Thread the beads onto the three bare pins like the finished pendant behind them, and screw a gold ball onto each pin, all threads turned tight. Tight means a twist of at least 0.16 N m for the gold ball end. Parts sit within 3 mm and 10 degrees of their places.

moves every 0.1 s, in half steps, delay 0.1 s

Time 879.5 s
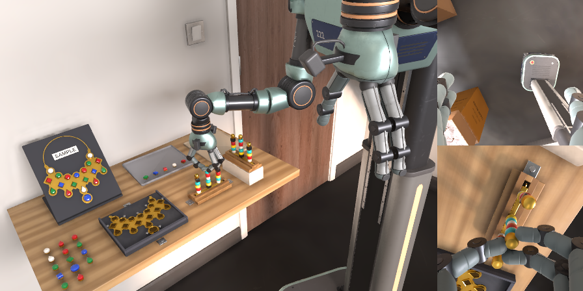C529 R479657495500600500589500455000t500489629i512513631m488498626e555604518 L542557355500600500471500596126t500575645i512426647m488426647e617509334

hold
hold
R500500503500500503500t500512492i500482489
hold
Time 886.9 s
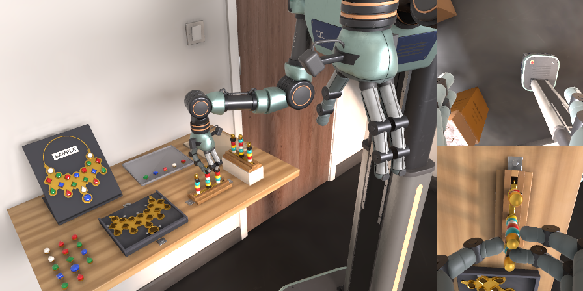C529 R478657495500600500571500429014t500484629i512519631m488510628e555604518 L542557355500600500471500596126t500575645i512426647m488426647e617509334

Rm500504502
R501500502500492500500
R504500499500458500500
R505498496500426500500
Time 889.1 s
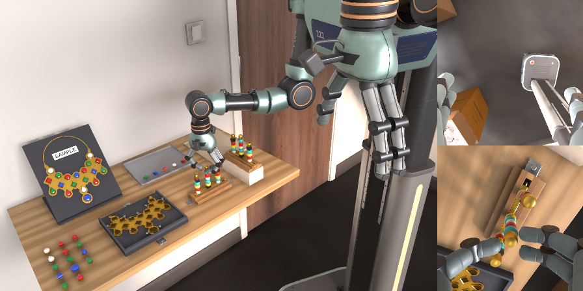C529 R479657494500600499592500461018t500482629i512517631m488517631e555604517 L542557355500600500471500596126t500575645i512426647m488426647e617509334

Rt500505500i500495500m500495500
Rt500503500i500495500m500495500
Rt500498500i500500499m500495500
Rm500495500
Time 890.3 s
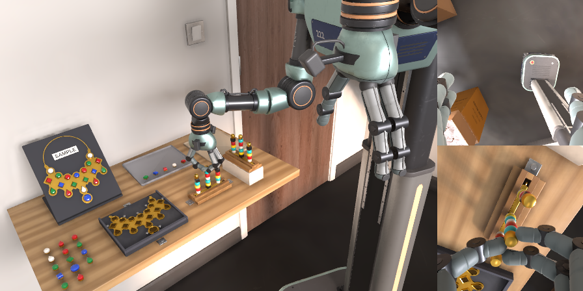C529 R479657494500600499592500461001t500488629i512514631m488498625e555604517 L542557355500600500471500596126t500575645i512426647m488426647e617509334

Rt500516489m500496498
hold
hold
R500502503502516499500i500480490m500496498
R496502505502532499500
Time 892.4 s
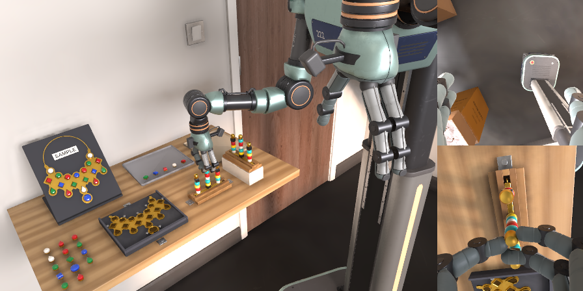C529 R478657495501600500555500416000t500489630i512514632m488498626e554603518 L542557355500600500471500596126t500575645i512426647m488426647e617509334

hold
R500500503500516503500
R501500504501530502500
R501500504500524500500
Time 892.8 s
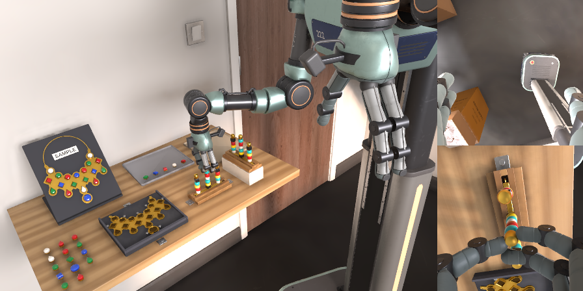C529 R478657495500600500548500413000t500489630i512514632m488498626e554604518 L542557355500600500471500596126t500575645i512426647m488426647e617509334

R500500503500510500500t500516489i500479488m500495497
hold
hold
hold
R501500502500502500500
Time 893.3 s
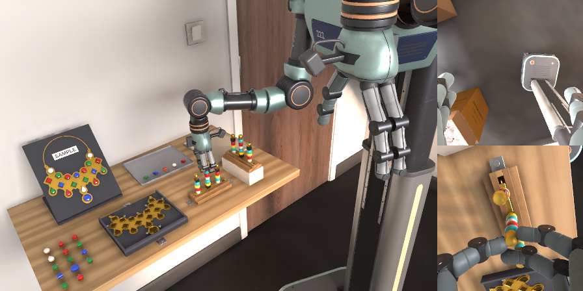C529 R478657495500600500542500409000t500489630i512514632m488497626e554603518 L542557355500600500471500596126t500575645i512426647m488426647e617509334

R502500503500516500500
R501500504500532500500
R502500506500540500500
R502500506500538500500
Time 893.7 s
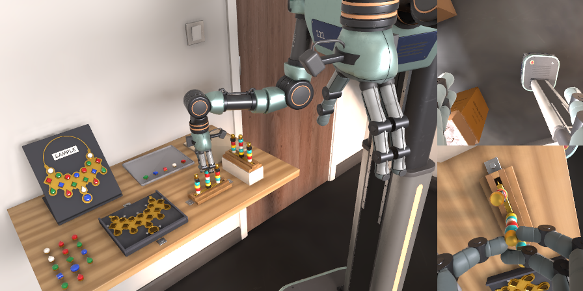C529 R478657495500600500531500405000t500489630i512514632m488497626e554604518 L542557355500600500471500596126t500575645i512426647m488426647e617509334

R501500504500524500500
hold
hold
hold
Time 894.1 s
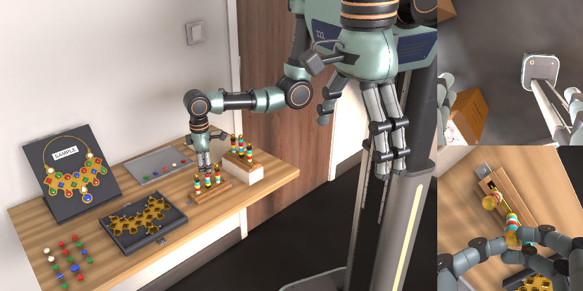C529 R478657495500600500513500401000t500489630i512514632m488497626e554604519 L542557355500600500471500596126t500575645i512426647m488426647e617509334

R502500503500516500500
R504500505501534502500
R502500506501540502500
R504500505500538500500
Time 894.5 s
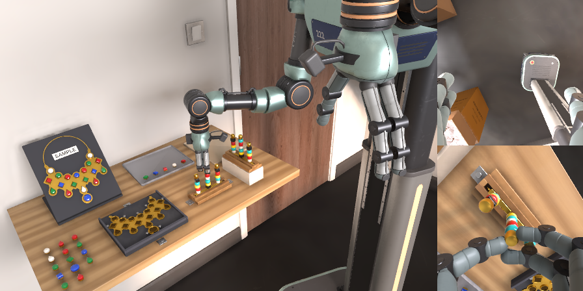C529 R478657496500600500494500400000t500489630i512514632m488497626e554604519 L542557355500600500471500596126t500575645i512426647m488426647e617509334

R502500503500524500500
hold
hold
R501500504500516500500
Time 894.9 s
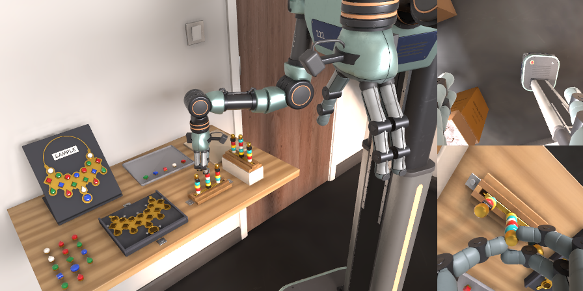C529 R478657496500600500484500401000t500489630i512514632m488497626e554604519 L542557355500600500471500596126t500575645i512426647m488426647e617509334

R502500506500532500500
R504500505500540500500
R504500505500542500500
R504500505500542500500
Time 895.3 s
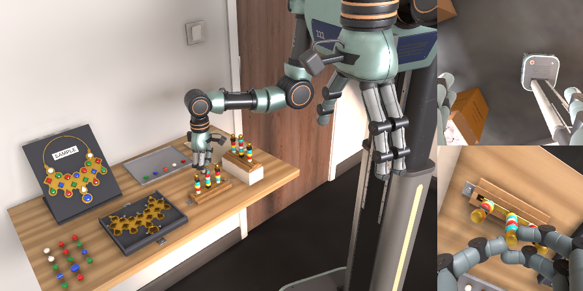C529 R478657496500600500462500407000t500489630i512514632m488497626e554604519 L542557355500600500471500596126t500575645i512426647m488426647e617509334

R504500505500540500500
R504500505500540500500
R504500505500540500500
R502500503500540500500
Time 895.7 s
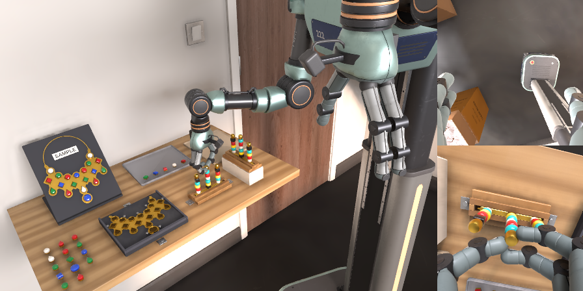C529 R479657496500600500437500423000t500489630i512514632m488497626e555604520 L542557355500600500471500596126t500575645i512426647m488426647e617509334

R502500503500538500500
R502500503500524500500
hold
hold
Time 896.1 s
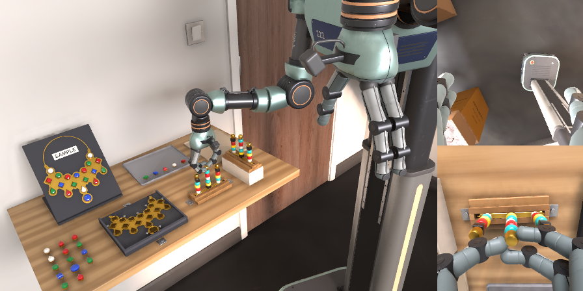C529 R479657497500600500421500438000t500489630i512514632m488497626e555604520 L542557355500600500471500596126t500575645i512426647m488426647e617509334

hold
R502500503500516500500t500516490i500478487
R504500502500532500500
R504500502500540500500
R504500502500542500500
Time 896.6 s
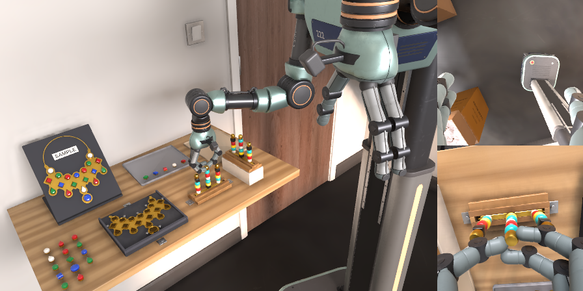C529 R479657497500600500413500451000t500489631i512514632m488497626e555604520 L542557355500600500471500596126t500575645i512426647m488426647e617509334

R504500502500542500500
R504500502500540500500
R503500500500540500500
R503500500500540500500
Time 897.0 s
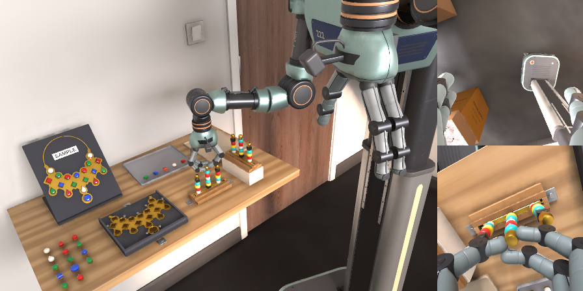C529 R480657497500600500403500475000t500489631i512514632m488497626e556604520 L542557355500600500471500596126t500575645i512426647m488426647e617509334

R503500500500540500500
R503500500500538500500
R501500502500524500500
R501500502
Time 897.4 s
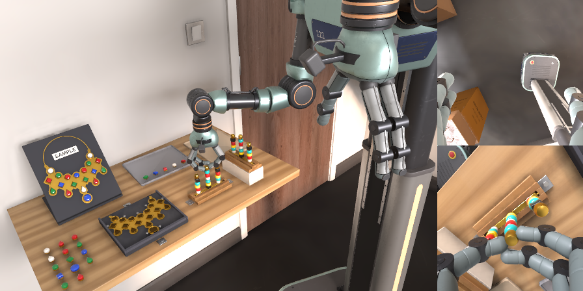C529 R480657496500600500400500504000t500489631i512514632m488497626e556604519 L542557355500600500471500596126t500575645i512426647m488426647e617509334

R501500502500502500500
hold
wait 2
R501500502500502500500
R501500502500516500500
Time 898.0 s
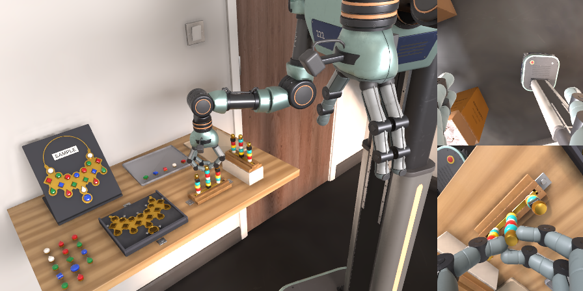C529 R480657496500600500400500508000t500489631i512514632m488497626e556604519 L542557355500600500471500596126t500575645i512426647m488426647e617509334

R503500500500532500500
R503500500500540500500
R503500500500540500500
R503500500500540500500
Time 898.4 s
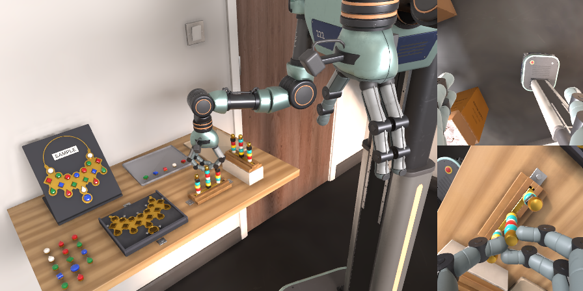C529 R481657496500600500404500526000t500489631i512514632m488497626e556604519 L542557355500600500471500596126t500575645i512426647m488426647e617509334

R503500500500542500500
R500500500500542500500
R500500500500540500500
R502500499500540500500
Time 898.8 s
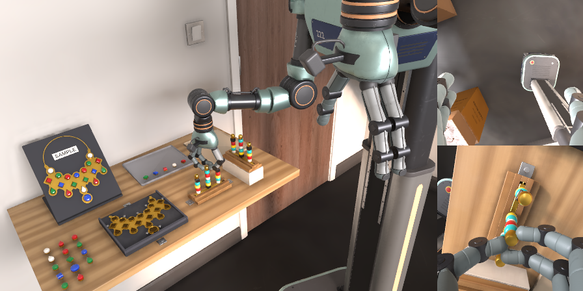C529 R481657496500600500418500557000t500489631i512514632m488497626e557604519 L542557355500600500471500596126t500575645i512426647m488426647e617509334

R503500500500538500500
R501500502500524500500
hold
Rt500515490i500477485
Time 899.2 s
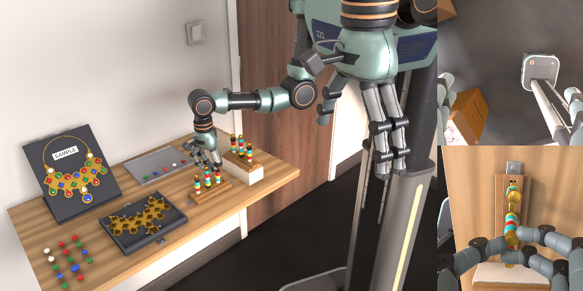C529 R481657495500600500431500573000t500489631i512514632m488497626e557604518 L542557355500600500471500596126t500575645i512426647m488426647e617509334

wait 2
R501500502500502500500
R501500502500516500500
R503500500498532501500
R502500499498540501500i500478486
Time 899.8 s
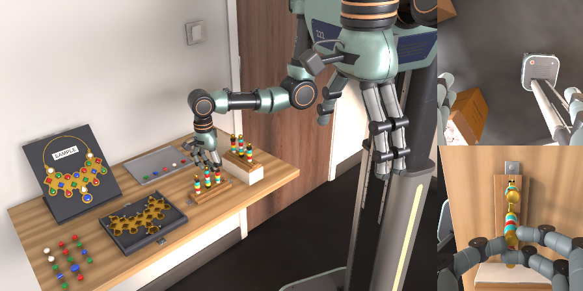C529 R481657495500600500437500578000t500489631i512514632m488497626e557604518 L542557355500600500471500596126t500575645i512426647m488426647e617509334

R500500500500542500500
R500500500500540500500
R500500500500540500500
R500500500500540500500
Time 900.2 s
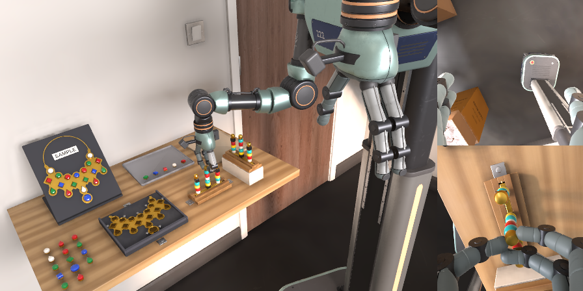C529 R481657495500600500460500592000t500489631i512514632m488497626e557604518 L542557355500600500471500596126t500575645i512426647m488426647e617509334

R500500500500538500500
R500500500500524500500
R501500502
hold
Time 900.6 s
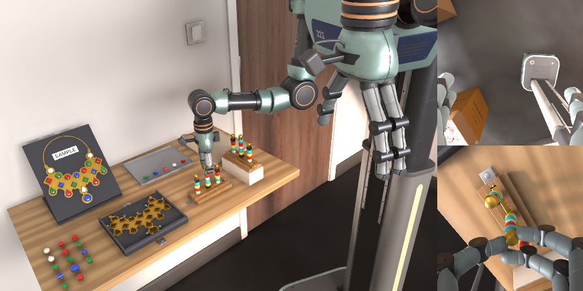C529 R481657495500600500483500599000t500489631i512514632m488497626e557604517 L542557355500600500471500596126t500575645i512426647m488426647e617509334

hold
hold
R501500502500518500500i500477485
R501500502500534500500
R500500500500540500500
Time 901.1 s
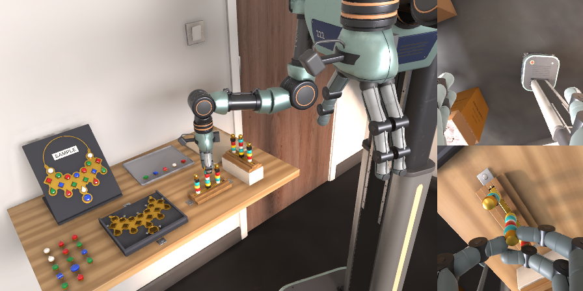C529 R481657494500600500492500600000t500489631i512514632m488497626e557604517 L542557355500600500471500596126t500575645i512426647m488426647e617509334

R500500500500540500500
R500500500500542500500
R500500500498542501500
R500500500498542501500
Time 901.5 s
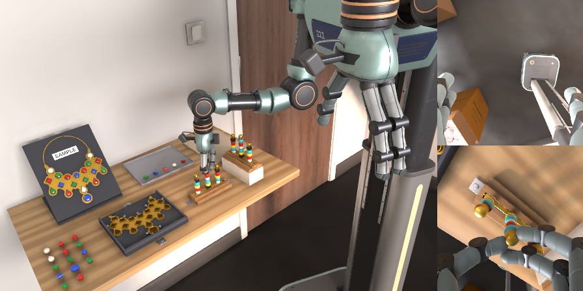C529 R481657494500600500525500597000t500489631i512514632m488497626e557604517 L542557355500600500471500596126t500575645i512426647m488426647e617509334

R500500503500538500500
R501500502500524500500
R501500502
hold
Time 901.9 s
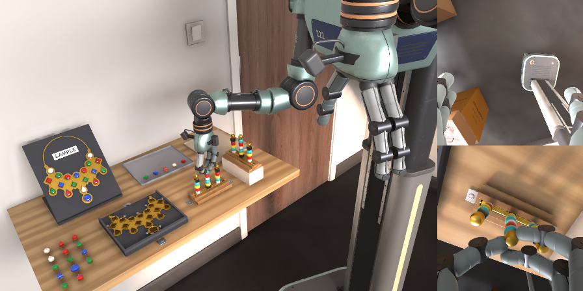C529 R481657494500600500542500591000t500489631i512514632m488497626e557604517 L542557355500600500471500596126t500575645i512426647m488426647e617509334

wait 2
R501500502499516498500
R498500501499534498500
R498500501500542500500
R500500500500540500500
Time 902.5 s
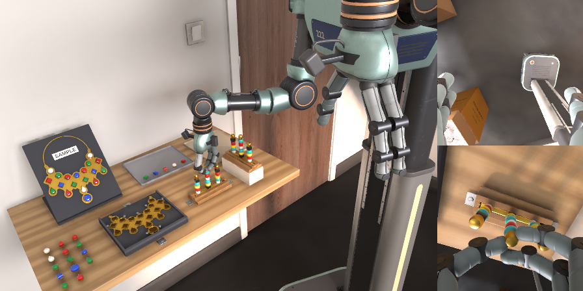C529 R480657494500600500552500585000t500489631i512514632m488497626e556604517 L542557355500600500471500596126t500575645i512426647m488426647e617509334

R503500500500530500500
R501500502498520501500
R501500502497514500500
R501500502497514500500
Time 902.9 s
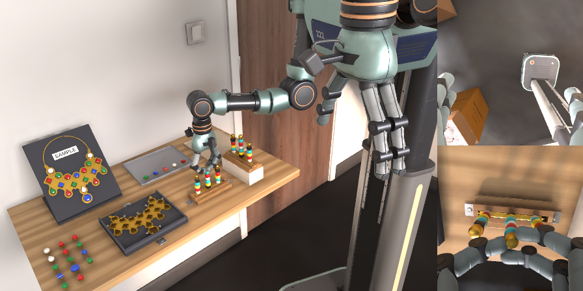C529 R480657494500600501570500572000t500489631i512514632m488497626e556604516 L542557355500600500471500596126t500575645i512426647m488426647e617509334

R501500502500514500500
R501500502500512500500
R501500502498508501500
hold
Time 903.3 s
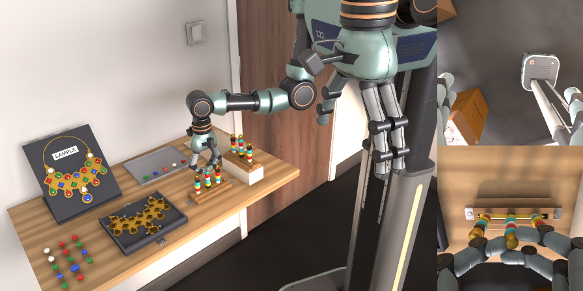C529 R480657494500600501576499565000t500489631i512513632m488497626e556604516 L542557356500600500471500596126t500575645i512426647m488426647e617509334

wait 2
Rt500513492i500482488m500496497
R503500500t500506497i500490495m500498499
Rt500499500i500500501m500501500
Rt500498500i500502500m500502500
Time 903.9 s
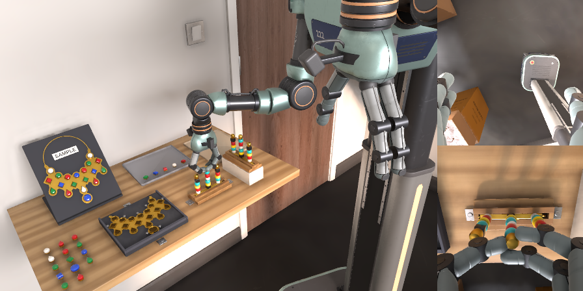C529 R480657494500600501577500564000t500489631i512513632m488497626e556604516 L542557355500600500471500596126t500575645i512426647m488426647e617509334

Rt500497500i500503500m500503500
Rt500496499i500504499m500504500
Rt500492500i500508499m500512501
Rt500495499i500505499m500516503
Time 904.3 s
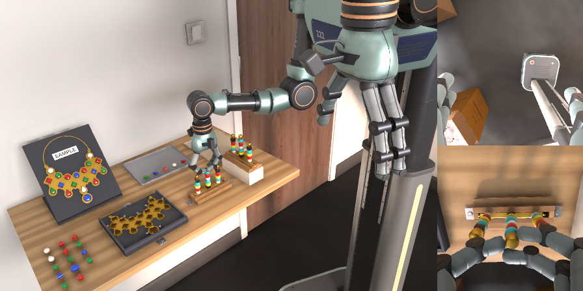C529 R480657493500600500577500564005t500486631i512516632m488500626e556604516 L542557355500600500471500596126t500575645i512426647m488426647e617509334

Rt500498499i500501499
Ri500497500m500509503
hold
R504498505500466500500i500498500
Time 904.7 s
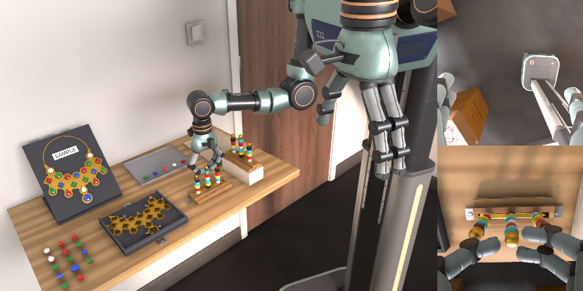C529 R480657493500600500577500564019t500481630i512519631m488514629e556604516 L542557355500600500471500596126t500575645i512426647m488426647e617509334

R506498508500420500500
R507498509500392500500
R506496508500384500500
R503496508499382498500
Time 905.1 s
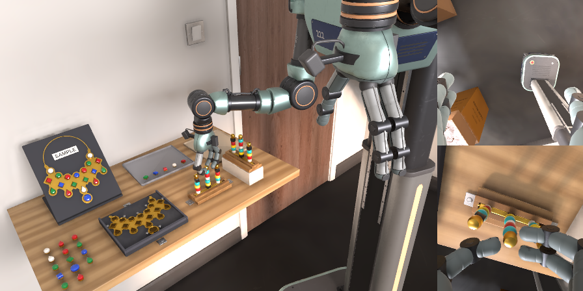C529 R481657494500600500540500592018t500482629i512518631m488516630e557604517 L542557355500600500471500596126t500575645i512426647m488426647e617509334

R501498507499384498500
R499498508500382500500
R499498508500384500500
R499498508500384500500
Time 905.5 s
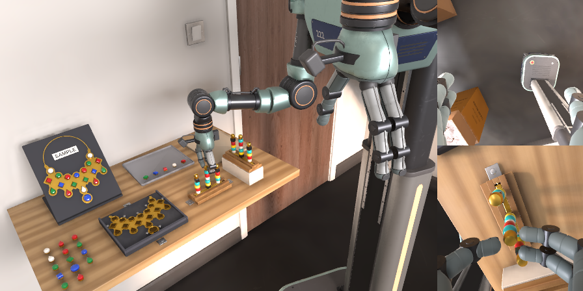C529 R481657495500600500457500590018t500482629i512518631m488516630e557604518 L542557355500600500471500596126t500575645i512426647m488426647e617509334

R498500507500384500500
R496500505500382500500
R495498504500382500500
R497498502498384501500
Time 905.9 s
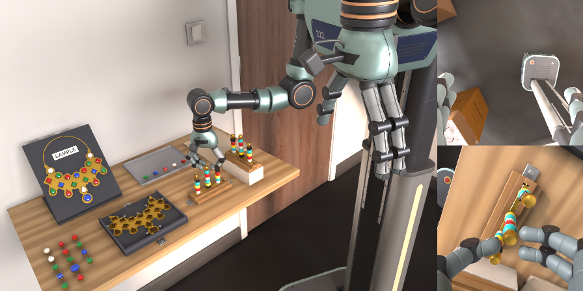C529 R480657496500600501404500527018t500482629i512518631m488516630e556604519 L542557355500600500471500596126t500575645i512426647m488426647e617509334

R496498501499382498500
R496500501500382500500
R494498499500382500500
R499500498500382500500
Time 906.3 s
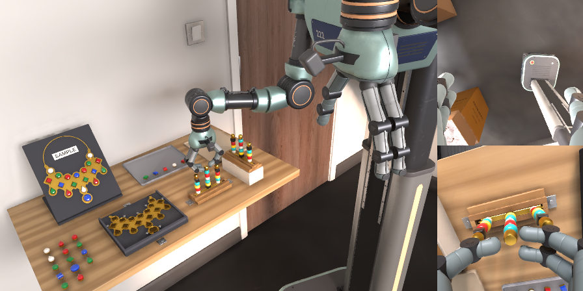C529 R479656496500600500416500446018t500482629i512518631m488516630e555604519 L542557355500600500471500596126t500575645i512426647m488426647e617509334

R499498498500384500500
R500498497500384500500
R499498496500384500500
R500500497500384500500
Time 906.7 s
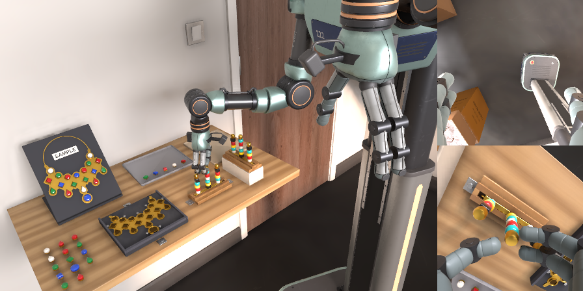C529 R478656495500600500485500401018t500482629i512518631m488516630e554604518 L542557355500600500471500596126t500575645i512426647m488426647e617509334

R502502499500384500500
R503502498500382500500
R505502496500384500500
R504502499500418500500
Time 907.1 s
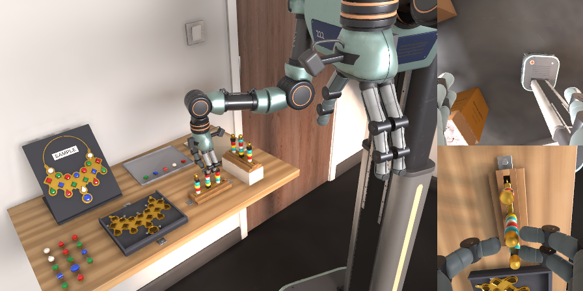C529 R478657494500600500565500424018t500482629i512518631m488516630e555604517 L542557355500600500471500596126t500575645i512426647m488426647e617509334

R503500500499464498500
hold
R502498503500500500500
hold
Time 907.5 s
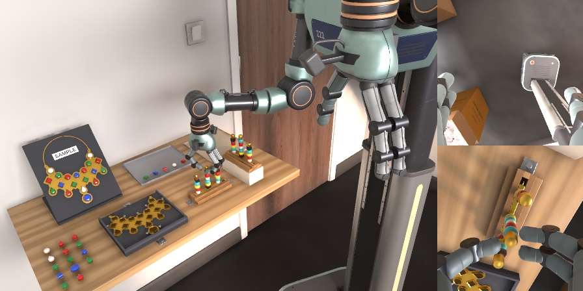C529 R479657494500600500588500453018t500482629i512518631m488516630e555604517 L542557355500600500471500596126t500575645i512426647m488426647e617509334

R501500502
hold
hold
R501498504
hold
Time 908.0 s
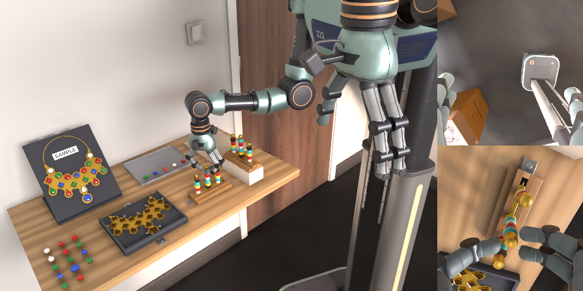C529 R479657494500600500588500452018t500482629i512518631m488516630e555604517 L542557355500600500471500596126t500575645i512426647m488426647e617509334

hold
Rt500502500i500498500m500499501
Rt500505500i500495500m500496501
Ri500495500m500495500
Rt500504500i500494500m500495500
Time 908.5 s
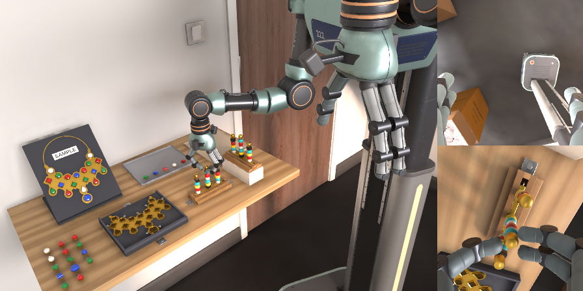C529 R479657494500600500588500452013t500484629i512515631m488515631e555604517 L542557355500600500471500596126t500575645i512426647m488426647e617509334

Rt500503500i500494500m500495500
Rt500498500i500500499m500495500
Rm500495500
Rm500495500
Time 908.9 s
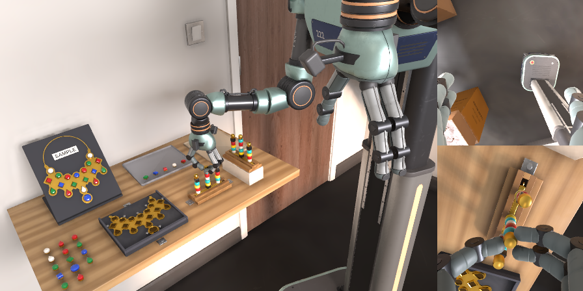C529 R479657494500600500588500452008t500485630i512513631m488509631e555604517 L542557355500600500471500596126t500575645i512426647m488426647e617509334

Rt500505498i500494498m500497498
Rt500510495i500490496m500495496
Rt500508496i500492497m500497497
Rt500508496i500491496
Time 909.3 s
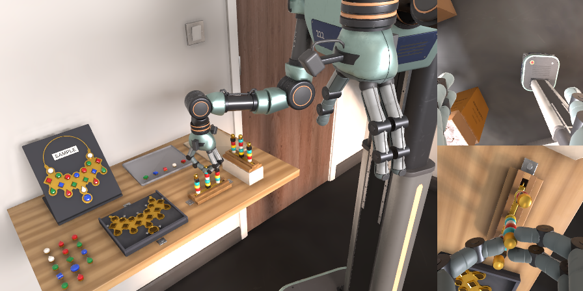C529 R479657494500600500588500452004t500487629i512512631m488504628e555604517 L542557355500600500471500596126t500575645i512426647m488426647e617509334

Ri500490495m500499499
Ri500489495m500498499
Rt500508496
Rt500508495i500488494
Rt500509495i500487494m500498500
hold
Ri500486493m500498499
Rt500509494
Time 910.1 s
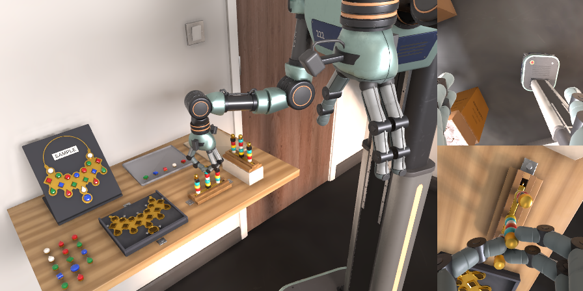C529 R479657494500600500588500452001t500488629i512513632m488500627e555604517 L542557355500600500471500596126t500575645i512426647m488426647e617509334

Rt500510494
Ri500484492m500498499
Rt500511494
R500498503498512501500
R499498506498528501500m500498499
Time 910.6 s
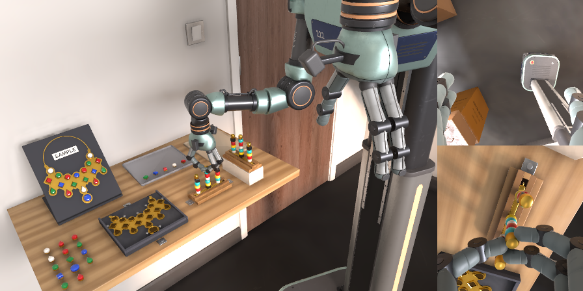C529 R479657494500600500588500452000t500489629i512512632m488499627e555604517 L542557355500600500471500596126t500575645i512426647m488426647e617509334

R499498506500538500500t500511493i500484491m500497498
R499498506500538500500t500512493i500483491
R500498503500528500500
R500498503t500512492i500482490m500496498
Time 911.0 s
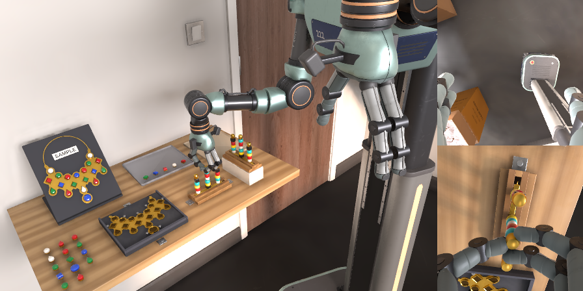C529 R478657495500600500574500433000t500490629i512512632m488499627e554604518 L542557355500600500471500596126t500575645i512426647m488426647e617509334

Rt500513491m500495497
Rt500514490i500481488m500494496
R500500503501502502500
R500500503501514502500
R502500503498528501500
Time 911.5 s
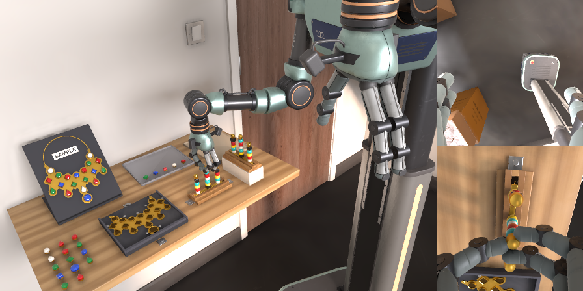C529 R478657495500600500570500429000t500490629i512512632m488498627e554604518 L542557355500600500471500596126t500575645i512426647m488426647e617509334

R501500504498538501500
R501500504500540500500
R501498504500530500500
hold
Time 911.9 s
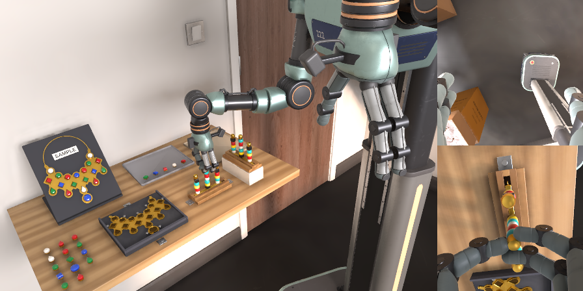C529 R478657495500600500551500414000t500491629i512511631m488498627e554604518 L542557355500600500471500596126t500575645i512426647m488426647e617509334

Rt500515490i500483491
hold
Ri500484491
Rt500511492i500486492m500498498
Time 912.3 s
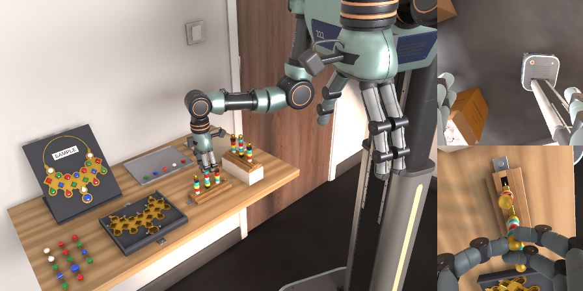C529 R478657495500600500547500412000t500491629i512511632m488499627e554604518 L542557355500600500471500596126t500575645i512426647m488426647e617509334

Rt500502497i500495495m500507501
Rt500493501i500504498m500512502
Rt500490502i500506499m500513503
Rt500489503i500505499m500517505
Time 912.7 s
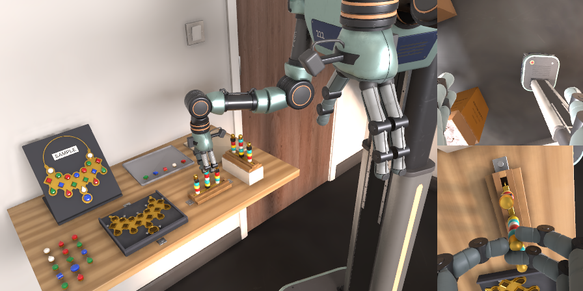C529 R478657495500600500547500412007t500486629i512516631m488504626e554604518 L542557355500600500471500596126t500575645i512426647m488426647e617509334

Rt500495501m500519506
Rm500518505
Rt500501499m500516505
R502502499500470500500i500497498m500506502
